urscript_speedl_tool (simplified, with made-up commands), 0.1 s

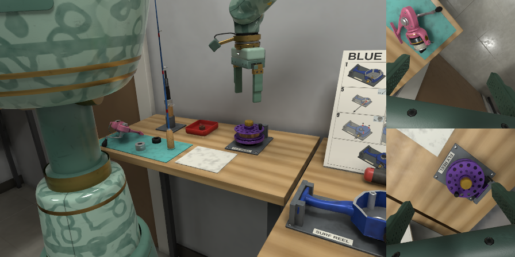R 135 185 761, -1 100 0, -24 0 97, 110. L -360 151 910, 0 100 0, -100 0 -1, 110. Base. Camera 355, -2 34 94, 100 7 0

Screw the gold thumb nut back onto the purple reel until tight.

halt
